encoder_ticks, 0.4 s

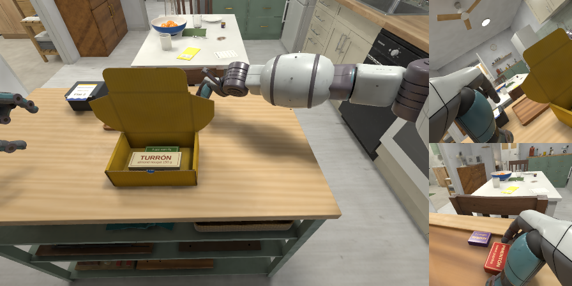R joints 105 56 -90 96 45 -38 98, 878 -253 24, 24 53 -82, 91 -42 0, 53, tips 22 8 153, 21 108 154, 9 55 93. L joints 94 75 -67 122 64 -21 21, 719 222 203, 45 -35 -82, -64 51 -57, 42, tips 21 -15 153, 21 -101 155, 8 -54 93. Torso joints 412. Base. Camera 217 -33 515, 63 -28 -72, -41 -91 0
3237,2690,1019,3141,2564,1613,3164,53,22,8,153,21,108,154,9,55,93,3116,2903,1281,3436,2775,1811,2283,42,21,-15,153,21,-101,155,8,-54,93,412,0,0,2048

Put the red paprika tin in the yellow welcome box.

3238,2690,1019,3142,2565,1611,3164,43,22,14,153,21,99,154,9,55,93,3116,2903,1281,3436,2775,1811,2283,42,21,-15,153,21,-102,155,9,-54,93,412,0,0,2048
